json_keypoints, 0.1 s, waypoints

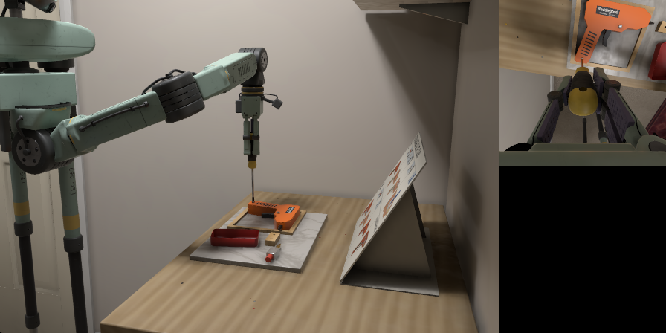R 497 479 207, 0 0 -100, 45 -89 0, 31. Camera 1294 -687 449, -56 80 -21, 82 57 0
{"arm": {"points": [496.5, 478.8, 326.7, 485.5, 501.8, 206.7, 508.2, 456.6, 206.6]}}

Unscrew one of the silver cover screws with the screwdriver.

{"arm": {"points": [498.5, 479.5, 324.7, 489.9, 485.6, 204.7, 507.3, 474.4, 204.7]}}
